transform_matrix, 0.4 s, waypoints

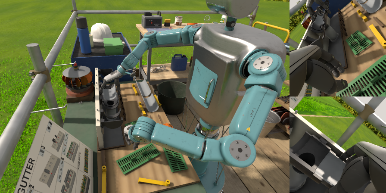R 586 -205 904, 16 11 -98, 99 -1 16, 63, tips 15 -6 124, 15 101 125, 6 43 74. L 522 160 856, -1 -2 -100, -33 94 -1, 16, tips 15 -31 124, 24 -63 125, 6 -62 125. Base. Camera 615 650 1456, -23 -79 -57, -97 25 4
right matrix: -0.009 0.986 0.165 0.586 0.994 -0.010 0.113 -0.205 0.113 0.165 -0.980 0.904; gripper: 0.063; thumb: 0.015 -0.006 0.124; index: 0.015 0.101 0.125; middle: 0.006 0.043 0.074
left matrix: -0.943 -0.334 -0.006 0.522 -0.333 0.943 -0.016 0.160 0.011 -0.013 -1.000 0.856; gripper: 0.016; thumb: 0.015 -0.031 0.124; index: 0.024 -0.063 0.125; middle: 0.006 -0.062 0.125
base: 0.000 0.000 0.000

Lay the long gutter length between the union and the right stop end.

right matrix: -0.009 0.986 0.164 0.583 0.994 -0.010 0.113 -0.208 0.113 0.164 -0.980 0.922; gripper: 0.062; thumb: 0.016 -0.007 0.124; index: 0.015 0.100 0.126
left index: 0.024 -0.062 0.125
